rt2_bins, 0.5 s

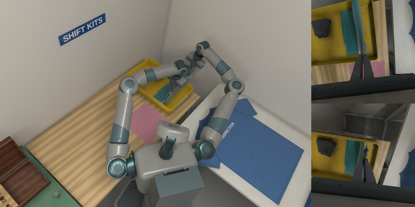R 688 -392 1001, 2 14 -99, -82 -57 -10, 5. L 568 -224 1001, 14 -2 -99, -81 -58 -10, 4. Base. Camera -389 299 2253, 55 -24 -80, -26 -96 11

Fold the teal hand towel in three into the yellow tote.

0 109 114 102 119 139 129 246 108 114 103 120 140 127 255 128 128 128
